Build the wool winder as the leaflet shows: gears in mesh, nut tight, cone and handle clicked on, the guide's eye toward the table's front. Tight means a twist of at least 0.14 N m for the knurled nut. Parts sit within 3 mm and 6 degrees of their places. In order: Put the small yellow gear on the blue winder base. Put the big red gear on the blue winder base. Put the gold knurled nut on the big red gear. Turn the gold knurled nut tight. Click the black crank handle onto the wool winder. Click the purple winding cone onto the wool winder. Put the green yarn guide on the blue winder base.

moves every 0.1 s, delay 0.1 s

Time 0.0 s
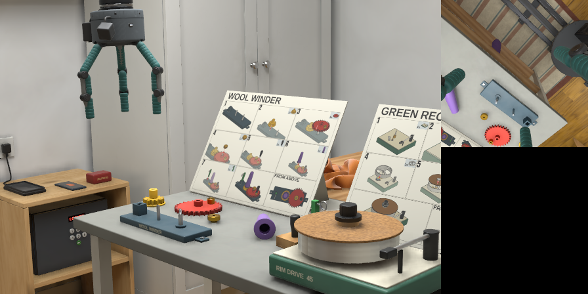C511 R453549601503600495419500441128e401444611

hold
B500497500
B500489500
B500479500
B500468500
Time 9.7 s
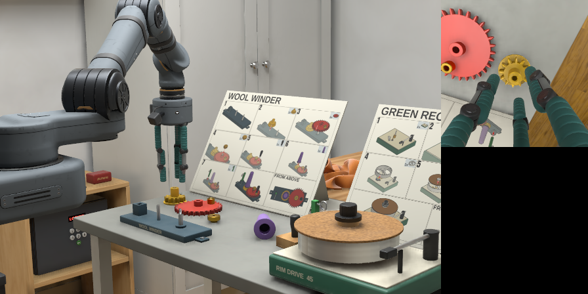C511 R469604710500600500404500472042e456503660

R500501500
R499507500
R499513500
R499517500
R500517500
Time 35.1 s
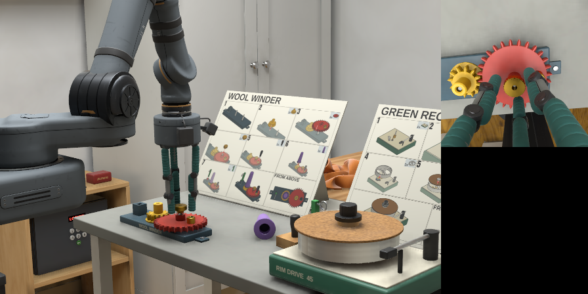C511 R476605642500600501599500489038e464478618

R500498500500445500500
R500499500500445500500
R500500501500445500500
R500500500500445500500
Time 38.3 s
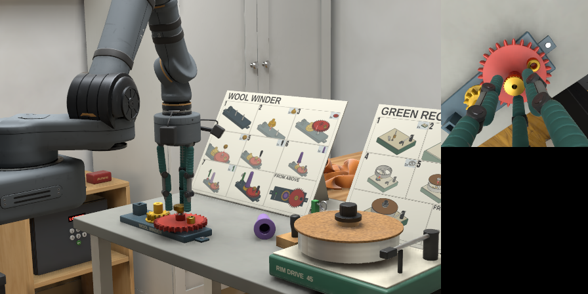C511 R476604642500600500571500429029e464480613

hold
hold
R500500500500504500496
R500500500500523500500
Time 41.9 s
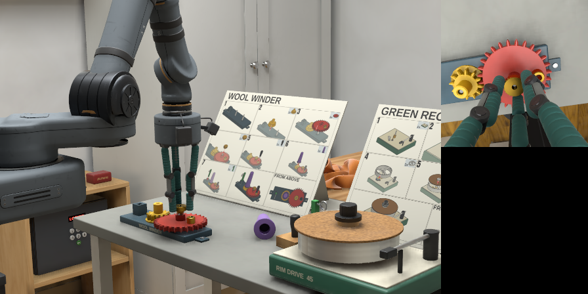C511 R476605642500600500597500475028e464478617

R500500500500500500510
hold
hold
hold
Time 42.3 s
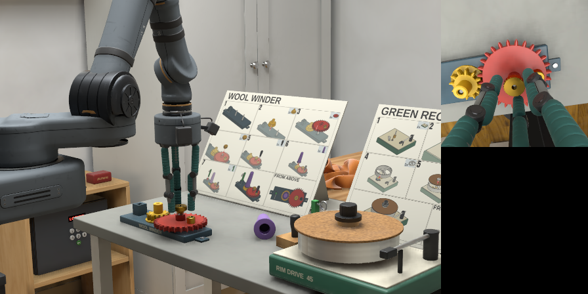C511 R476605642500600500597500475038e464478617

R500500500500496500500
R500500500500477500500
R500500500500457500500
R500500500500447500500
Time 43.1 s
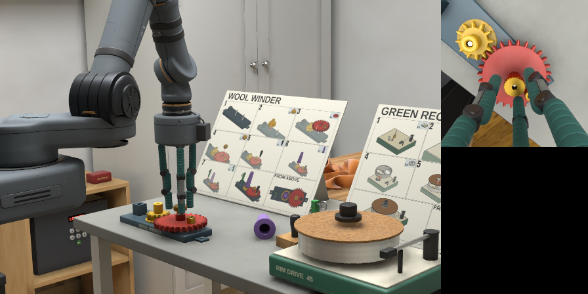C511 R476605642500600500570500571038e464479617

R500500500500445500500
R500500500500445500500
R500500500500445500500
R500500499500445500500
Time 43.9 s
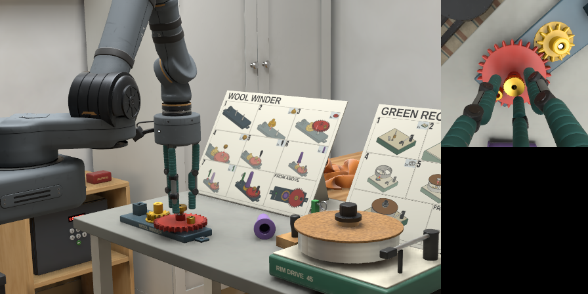C511 R476605642500600500424500565038e464479615

R500500500500445500500
R500500500500445500500
R500500500500445500500
R500500500500445500500e500504496
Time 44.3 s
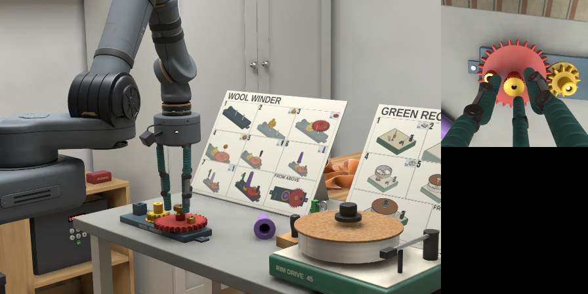C511 R476605642500600500402500478038e464480615

R500500500500445500500
R500500499500445500500
R500500500500446500500
R500500500500446500500
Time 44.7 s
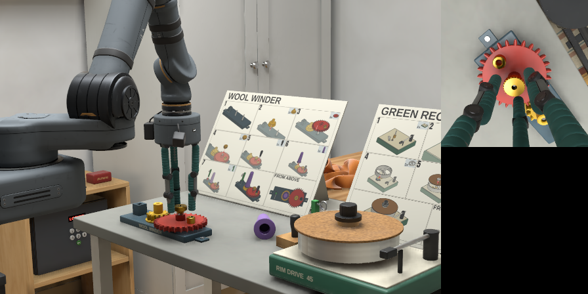C511 R476605642500600500441500419038e464480613

R501500500500445500500
R501500500500445500500
R500500500500445500500
R500500500500445500500
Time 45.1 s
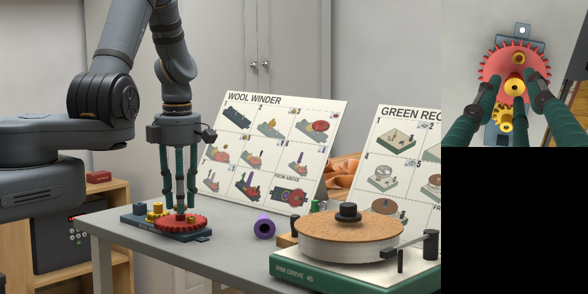C511 R476605642500600500518500402038e464481613

R500500500501448500500
R500500500501468500500
R500500500500488500500
hold
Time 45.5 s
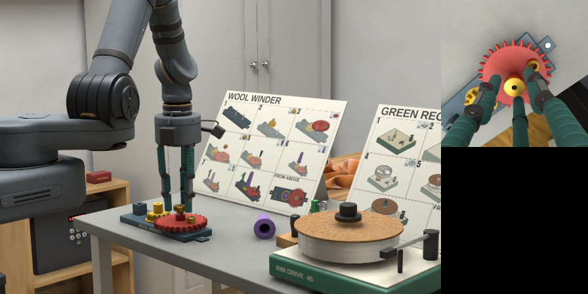C511 R476605642500600501571501430038e464481613

R500500500500501500487
hold
hold
hold
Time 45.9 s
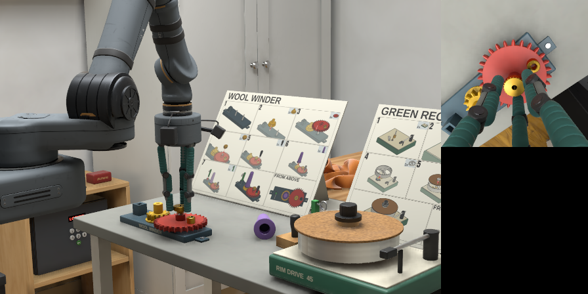C511 R476605642500600501570501429028e464481613

R500500500
hold
R500500500500503500496
R500500500500522500500
R500500500500544500500
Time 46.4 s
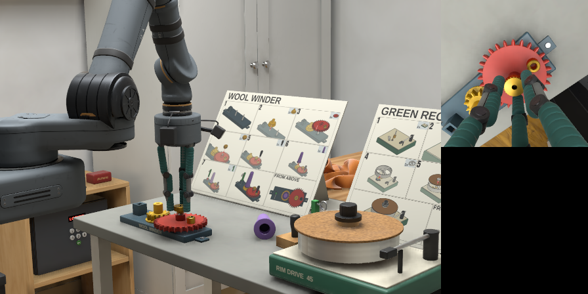C511 R476605642500600501569501428028e464481613

R500500500500553500500
R500500500500554500500
R500500500500555500500e499501498
R500500500500555501500
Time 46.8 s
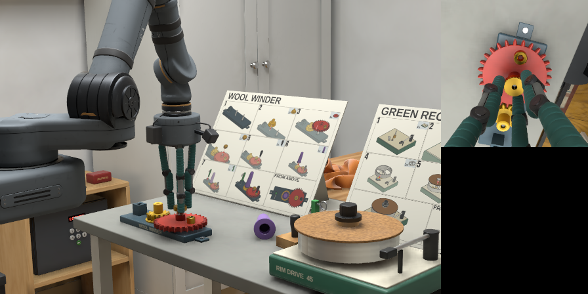C511 R476605642500600501505501400027e464480613

R500500500500555501500
R500500500500555501500
R500500500500555500500
R500500500500555500500
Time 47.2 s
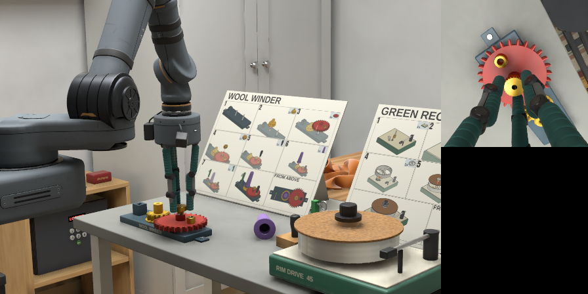C511 R476605642500600501423501436027e463480614

R500500500500555501500
R500500500500555501500
R500500500500555501500
R500500500500555500500
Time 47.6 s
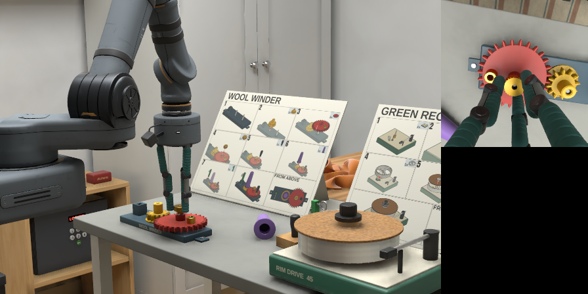C511 R476605642500600500400500502027e464480614

R500500500500555500500
R500500500500556500500
R500500500500555500500e500501498
R500500500500555501500
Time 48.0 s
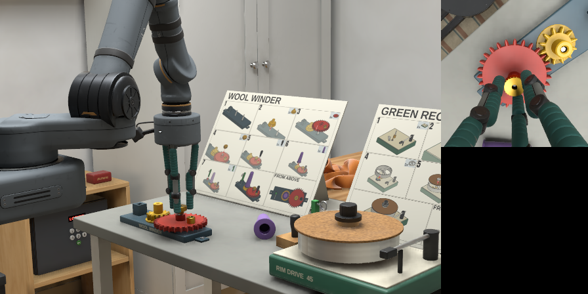C511 R476605642500600500434500575027e464479615

R500500500501555500500
R500500500500555500500
R500500500500555500500
R500500500500554500500
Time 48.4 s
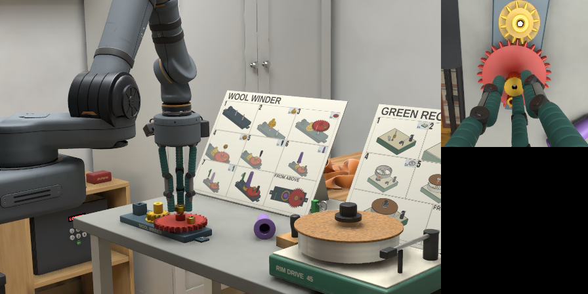C511 R476605642500600500520500598027e464479615

R500500500500555500500
R500500500500555500500
R500500500500555500500
R500500500500555501500
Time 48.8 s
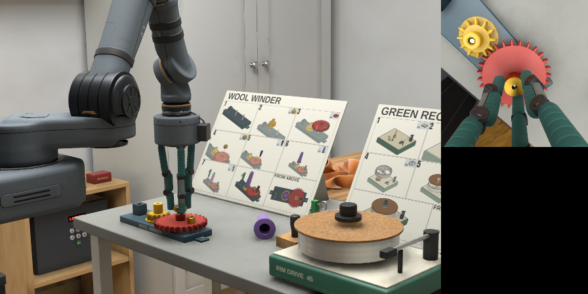C511 R476605642500600500585500552027e464479617

R500500500500555501500
R500500500500551500500
R500500500500532500500
R500500500500512500500
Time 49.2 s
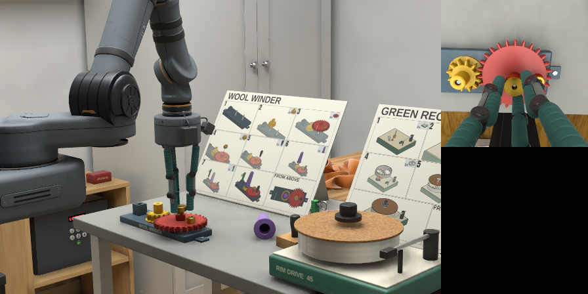C511 R476605642500600501598500479027e464478618

hold
hold
R500500500500500500511
hold
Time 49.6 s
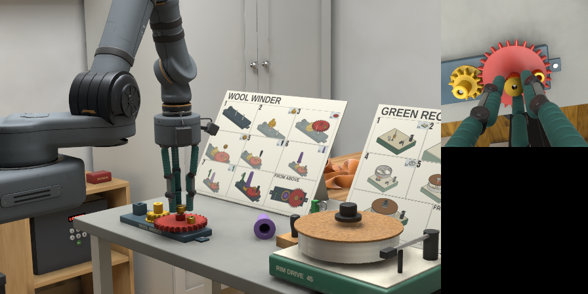C511 R476605642500600501597500475028e464478618

hold
hold
R500500500500496500500
R500500500500477500500
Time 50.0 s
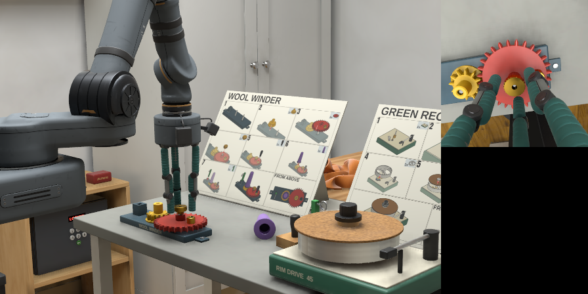C511 R476605642500600501597500475038e464478618

R500500500500457500500
R500500500500447500500
R500500500500445500500
R500500500500445500500
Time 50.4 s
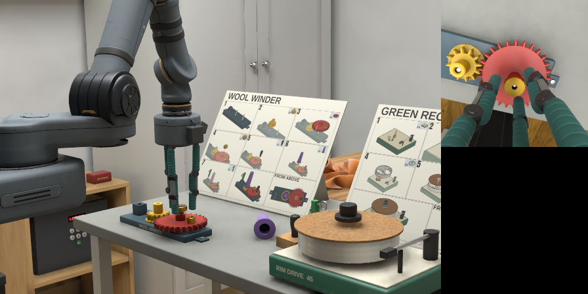C511 R476605642500600500596500527038e464479617

R500500500500445500500
R500500500500445500500
R500500500500446500500e499502494
R500500500501445500500
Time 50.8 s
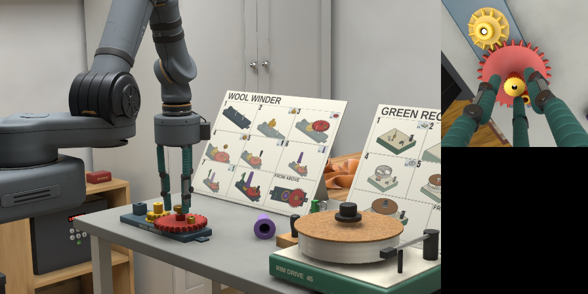C511 R476605642500600500545500589038e464479617

R500500499501445500500
R500500500500445500500
R500500501500445500500
R500500501500445500500
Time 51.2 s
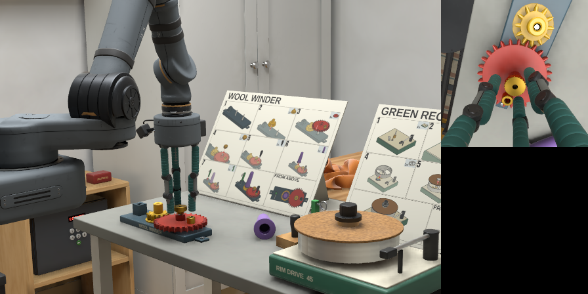C511 R476605641500600501465500594038e464480615

R500500500500445500500
R500500499500445500500
R500500500500445500500
R500500500500446500500
